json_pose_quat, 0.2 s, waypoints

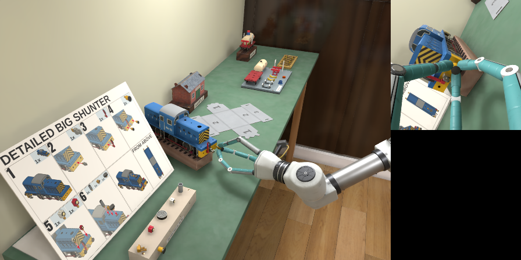R 570 -330 72, 95 -30 -13, -13 4 -99, 7, tips 0 -11 199, 9 4 199, -8 5 200. Base. Camera 241 507 676, 39 -77 -51, -89 -45 1
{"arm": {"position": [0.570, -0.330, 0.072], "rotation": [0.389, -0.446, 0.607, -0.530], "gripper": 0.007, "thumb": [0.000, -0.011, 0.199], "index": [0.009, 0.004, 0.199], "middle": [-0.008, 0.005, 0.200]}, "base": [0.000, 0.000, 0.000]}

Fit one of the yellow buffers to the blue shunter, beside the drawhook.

{"arm": {"position": [0.571, -0.330, 0.072], "gripper": 0.000, "thumb": [0.000, -0.007, 0.198], "index": [0.001, 0.001, 0.197], "middle": [0.001, 0.001, 0.197]}}
